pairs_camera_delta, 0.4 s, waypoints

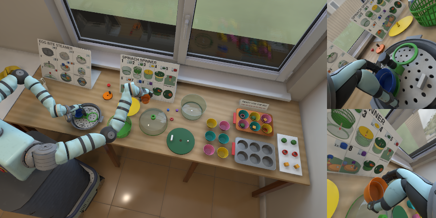R -122 -72 1414, -2 54 84, 83 -46 32, 58, tips 13 5 104, 18 76 106, 3 75 105. L -588 31 1468, -2 49 87, -51 75 -43, 79, tips 13 6 105, 18 -87 105, 3 -85 106. Base. Camera 1354, 3 -51 -86

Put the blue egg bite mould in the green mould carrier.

R: position x=-29 y=+7 z=-1 rotation rx=+0.5 ry=-0.1 rz=+0.1 grip=-15 thumb thumb_x=+0 thumb_y=+9 thumb_z=+0 index index_x=+0 index_y=-4 index_z=+0 middle middle_x=+0 middle_y=-5 middle_z=+0 | L: position x=-6 y=-17 z=-18 grip=-1 thumb thumb_x=+0 thumb_y=-1 thumb_z=+0 index index_x=+0 index_y=+2 index_z=+0 middle middle_x=+0 middle_y=+0 middle_z=+0 | base forward=+0 left=+1 turn_left=+0.0
